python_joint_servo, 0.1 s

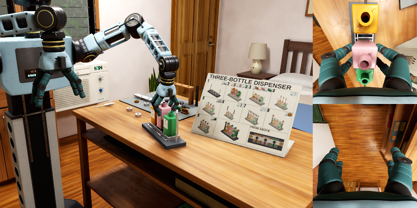R joints 115 21 -101 64 -68 99 132, 556 -126 308, 0 0 -100, 0 100 0, 112, tips 19 -66 131, 19 66 131, -19 66 131, -19 -66 131. L joints -47 136 20 88 -55 69 86, 472 389 124, -16 5 -99, 31 95 0, 44, tips 19 29 130, 19 -30 130, -19 -31 131, -19 29 130. Torso joints 717. Base. Camera 1345 -464 548, -70 65 -31, 68 74 1
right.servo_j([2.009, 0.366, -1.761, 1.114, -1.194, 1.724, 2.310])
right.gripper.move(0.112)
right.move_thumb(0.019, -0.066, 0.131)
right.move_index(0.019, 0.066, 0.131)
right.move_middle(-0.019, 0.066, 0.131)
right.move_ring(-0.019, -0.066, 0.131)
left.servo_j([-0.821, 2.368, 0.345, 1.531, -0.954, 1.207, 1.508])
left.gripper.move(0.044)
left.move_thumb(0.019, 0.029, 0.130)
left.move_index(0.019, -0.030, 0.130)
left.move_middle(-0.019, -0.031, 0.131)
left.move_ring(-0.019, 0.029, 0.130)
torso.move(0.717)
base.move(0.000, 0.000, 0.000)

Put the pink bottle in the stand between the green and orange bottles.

right.servo_j([2.009, 0.366, -1.761, 1.115, -1.194, 1.724, 2.311])
left.servo_j([-0.796, 2.363, 0.329, 1.566, -0.977, 1.181, 1.537])
left.gripper.move(0.029)
left.move_thumb(0.019, 0.009, 0.124)
left.move_index(0.019, 0.002, 0.119)
left.move_middle(-0.019, 0.001, 0.120)
left.move_ring(-0.019, -0.002, 0.119)
